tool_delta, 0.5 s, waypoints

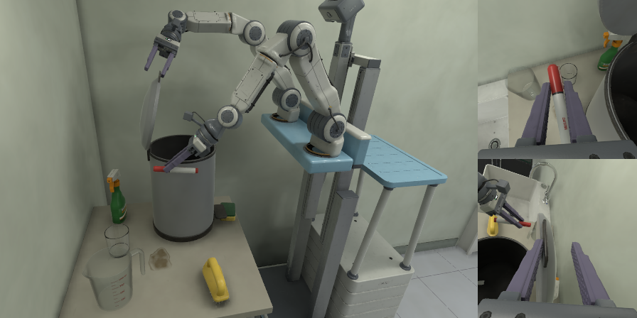R -263 176 1000, -16 59 -79, -93 -36 -8, 42. L -189 430 808, -74 66 -10, -8 6 99, 19. Camera 792, 3 43 90, 100 -6 0

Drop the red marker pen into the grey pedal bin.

R493560515483492520499 L532535472498502502481
